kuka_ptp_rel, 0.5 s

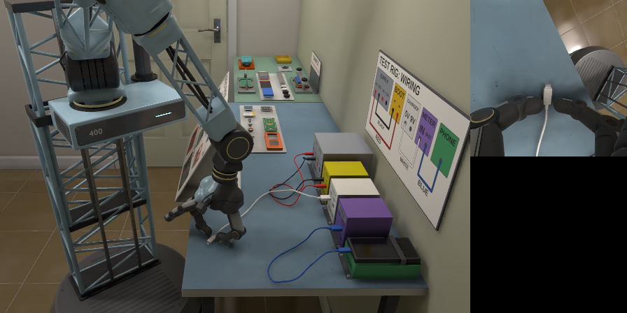R joints 18 48 40 129 112 -40 55, 509 94 6, -7 -15 -99, -93 -36 12, 14, tips 0 -20 158, 30 124 157, 0 18 160, -30 124 157. Torso joints 571. Base. Camera 1170 -339 683, -70 53 -49, 60 80 1

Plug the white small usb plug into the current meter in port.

PTP_REL {A1 0.03, A2 0.04, A3 0.05, A4 -0.16, A5 0.11, A6 -0.10, A7 -0.16}
GRIP(2.7)
SET_thumb({thumb_x 0.0, thumb_y 4.9, thumb_z -0.1})
SET_middle({middle_x 0.0, middle_y -4.5, middle_z 0.2})
